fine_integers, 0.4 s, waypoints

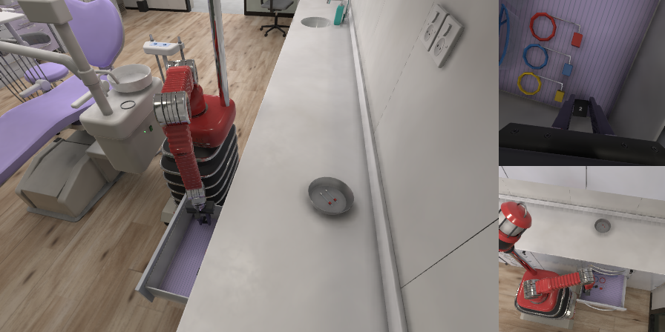R 406 155 49, 0 0 -100, 18 -98 0, 34. Camera 977 551 1163, -66 -17 -73, -23 97 -2
40559,15541,4859,-31263,-2767,-22,3439

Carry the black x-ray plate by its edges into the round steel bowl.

44747,17779,18867,-30149,-2566,-3888,3113
